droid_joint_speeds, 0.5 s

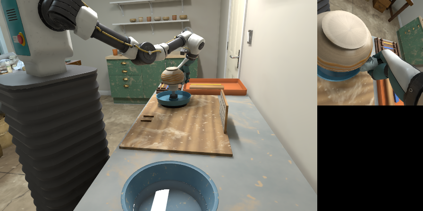R joints 52 16 53 36 -103 -88, 574 -327 119, 2 -21 -98, 12 97 -21, 0, tips 15 47 121, 23 59 125, 4 56 125, -13 51 122, -28 54 109. Torso joints 449. Base. Camera -405 -891 412, 73 58 -36, 60 -80 -5

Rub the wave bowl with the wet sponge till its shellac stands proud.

[-0.13, -0.15, 0.47, -0.01, -0.16, -0.13, 1.00, 0.000, 0.000, 0.000, 0.000, 0.000, 0.000, 0.000, 0.000, 0.000, 0.000, 0.000, 0.000, 0.000, 0.000, 0.000, 0.000, 0.000, -0.001, 0.001]
